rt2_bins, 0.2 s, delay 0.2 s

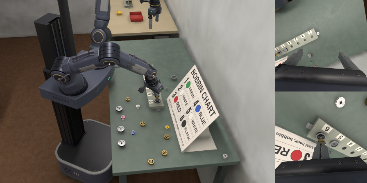R 495 80 89, 12 32 -94, -94 34 0, 3. L 309 479 344, 0 0 -100, 0 100 0, 110. Base. Camera 890 -1094 1155, -31 70 -65, 91 41 0

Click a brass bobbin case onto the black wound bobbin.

0 127 125 121 128 128 128 254 128 128 128 128 128 128 0 128 128 128
